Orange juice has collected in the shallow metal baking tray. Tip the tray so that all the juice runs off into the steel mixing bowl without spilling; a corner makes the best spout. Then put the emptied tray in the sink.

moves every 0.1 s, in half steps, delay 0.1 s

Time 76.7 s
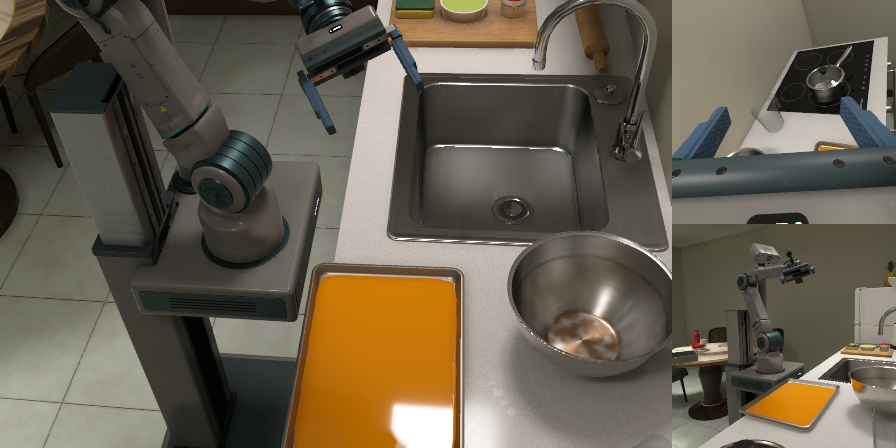C545 R503649451536529411408528472110e398640529

hold
R501500498
R500506496501500503500
R500516487500498509500
R500526478502496514500e508496502
R499536470502494519500e512494504
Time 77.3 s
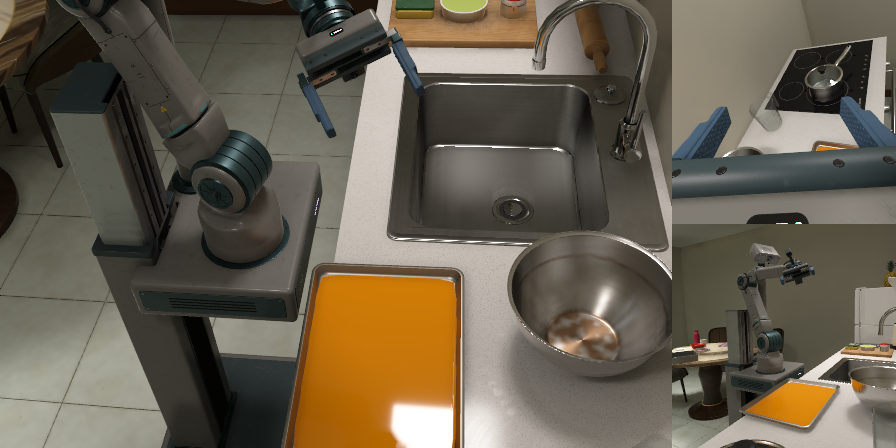C545 R503651449535531412407524471110e399639528

R495546464502494523500e515494501
R493558459504492529500e517492497
R488568452504488533500e520490496
R484576450505486536500e522488495
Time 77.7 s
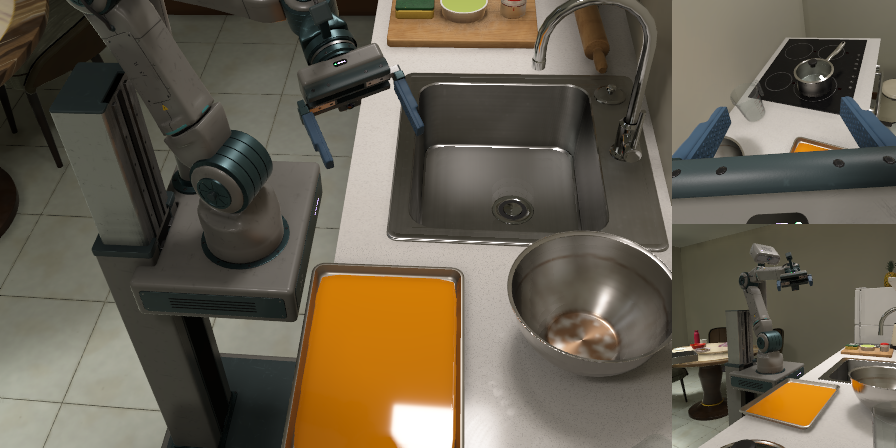C545 R502662441534539414406507466110e403637528

R477584446506484538500e527488495
R469592445507482539500e528488494
R458600444507482539500e530488493
R439606439507482537500e537486493
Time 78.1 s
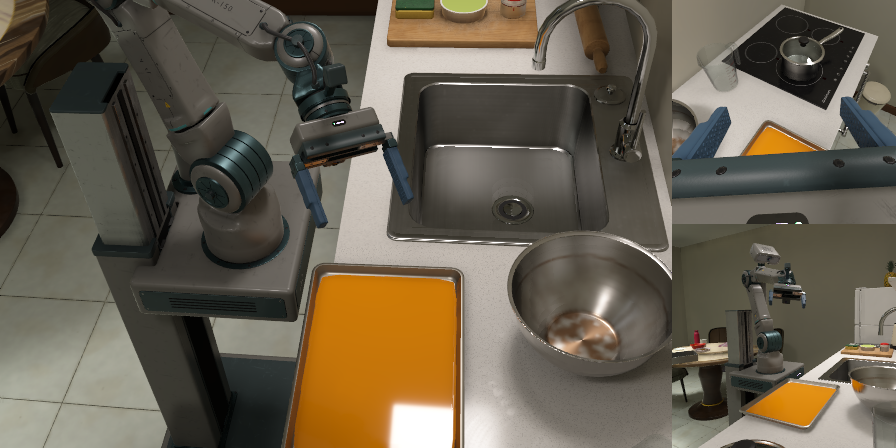C545 R497681429531552420413482455110e409635527

R415602429505486531500e541486498
R394576426502498519500e541488502
R382548431499510506500e539492508
R377530442498516499500e536494509
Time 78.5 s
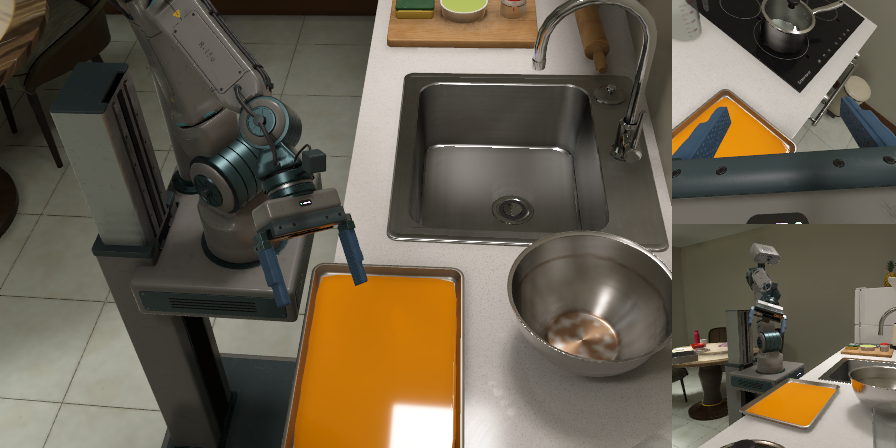C545 R478700414525559423420468449110e418632527

R372524453497518496500
R368524464497520496500
R366524479497520496500
R376524488498518490500e542492496
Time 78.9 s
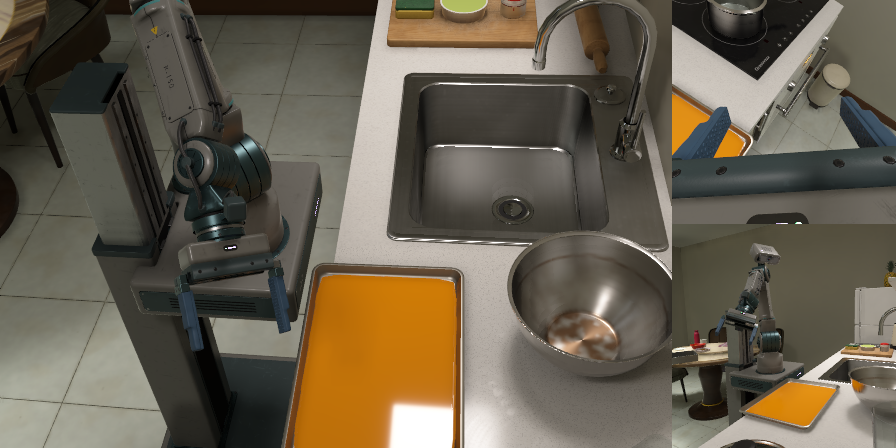C545 R450706404516557420414469461110e424631528

R419530493502512474500e544488475
R487536494510502456500e538488450
R546540498518492446500e529490436
R574544508526488443500e525492432
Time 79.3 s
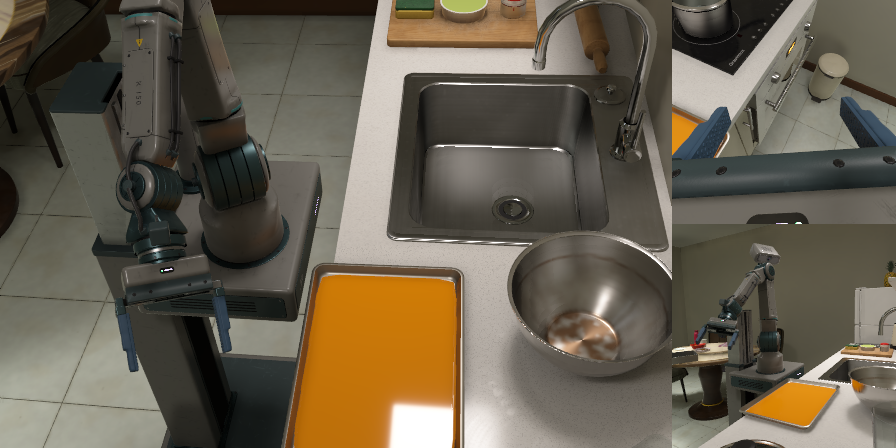C545 R439712402525556421407492464110e432629519

R580544519534488445500e522496433
R577542529541488449500
R568538538545488453500
R560534545548488457500
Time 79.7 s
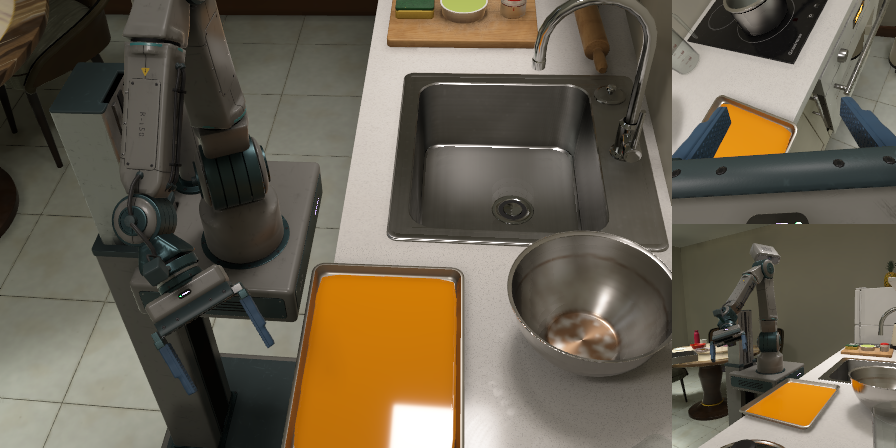C545 R455722407554559441416538461110e436628505

R550532547550490462500
R541528547549494468500
R534522548545494471500
R526516546543494476500
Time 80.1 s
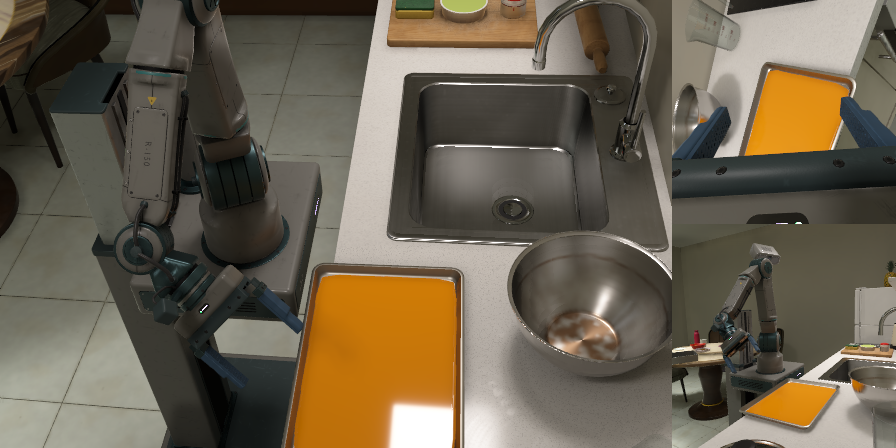C545 R465728418573559466433570477110e439629494

R521512539538496481500
R515508532531496486500
R512504526525496490500
R506502519519498494500
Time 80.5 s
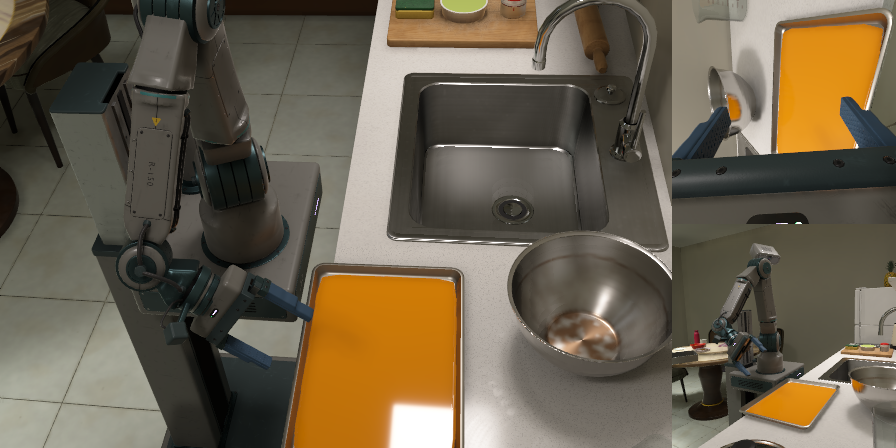C545 R469731426581556484443582495110e441631488

R504502511511498496500
hold
R502500501501500498500
hold
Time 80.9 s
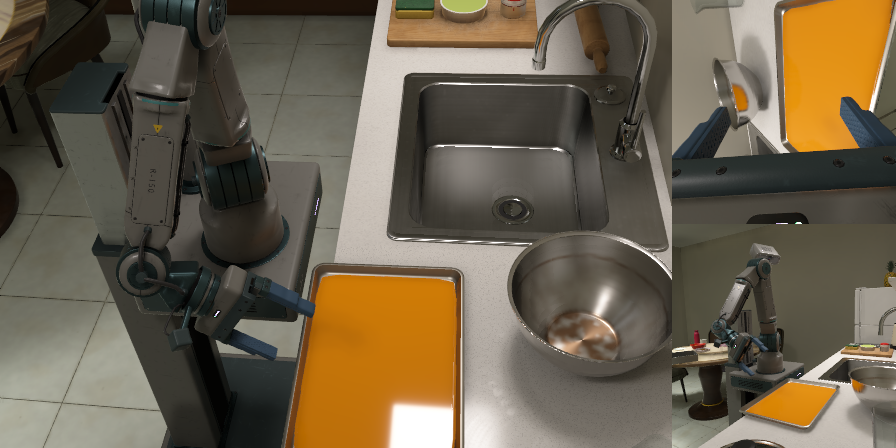C545 R470731428583555488445584501110e441631487

hold
R496504503501500498500
R492510507500500496492
R487520514501500489500
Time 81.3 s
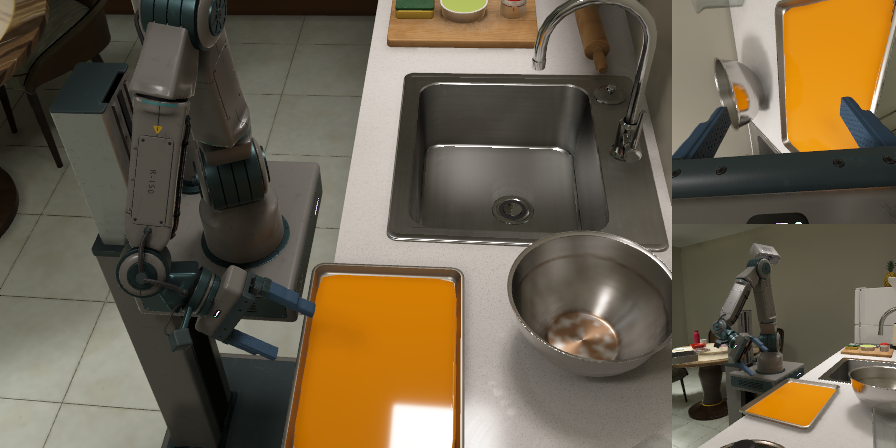C545 R469732428584554488446584501109e441631485

R483530521501500485490e492518440
R475542528501500480500e483530416
R471550532501500476491e477548393
R470556534503500472500
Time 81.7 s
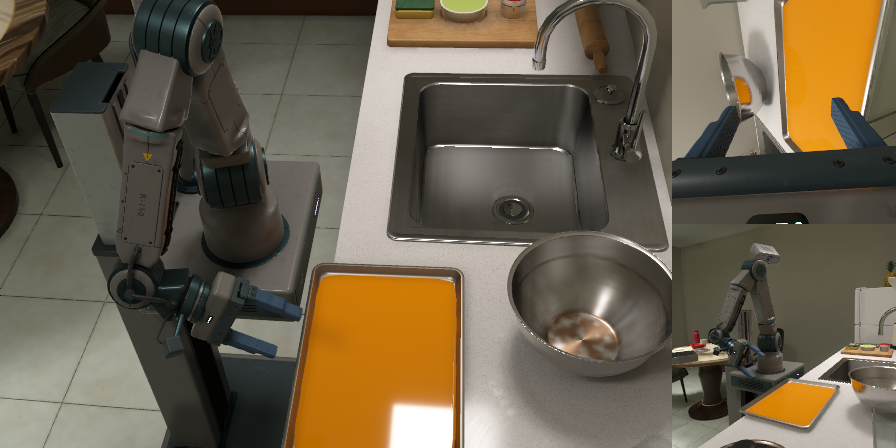C545 R465739433590543488457590501083e439638468

R472558535503500472496
R478560536501498471500
R484562532498498472500
R491566527498500472500
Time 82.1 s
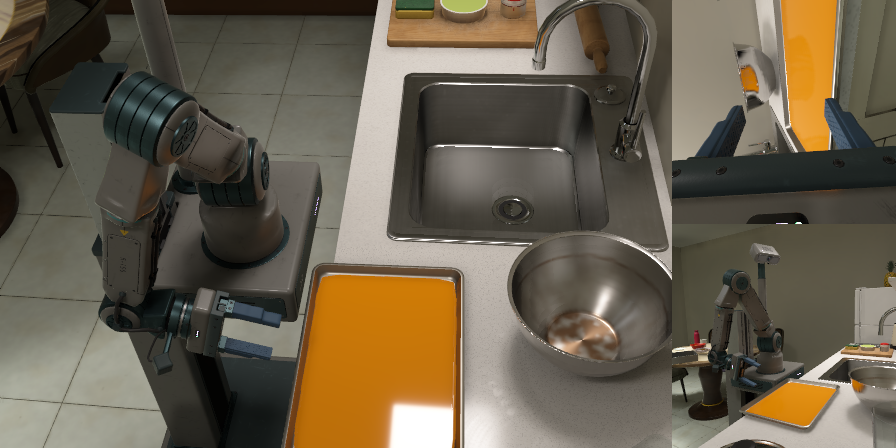C545 R459752441597523489477597502079e428657442

R496564527497500474500
R499556524497500479500
R500544518499500484500
R501532512499500488500
